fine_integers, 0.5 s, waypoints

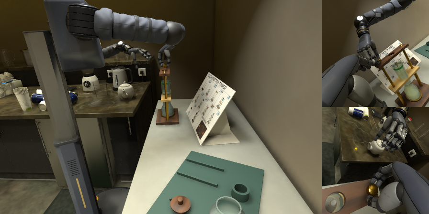R 511 115 1182, 0 -1 -100, -37 93 -1, 28, tips 15 26 124, 24 68 125, 6 68 125, -10 40 66, -22 39 60. L 405 256 1191, 20 -52 -83, -53 65 -54, 96, tips 15 12 123, 21 -106 124, 4 -106 125, -13 -107 122, -28 -104 102. Camera 27 -992 1383, 34 86 -37, 92 -39 -7
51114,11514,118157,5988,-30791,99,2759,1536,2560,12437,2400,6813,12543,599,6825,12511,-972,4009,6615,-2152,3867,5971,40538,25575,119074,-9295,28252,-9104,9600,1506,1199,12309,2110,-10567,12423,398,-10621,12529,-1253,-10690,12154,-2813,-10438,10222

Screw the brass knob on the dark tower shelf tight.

51039,11594,118175,11830,-29107,19,488,1559,4000,12097,2314,5887,12365,598,6010,12317,-972,4009,6415,-2052,3967,5771,40526,25648,119052,-9294,28257,-9121,9600,1502,1195,12310,2112,-10563,12424,395,-10617,12530,-1257,-10692,12153,-2817,-10435,10224
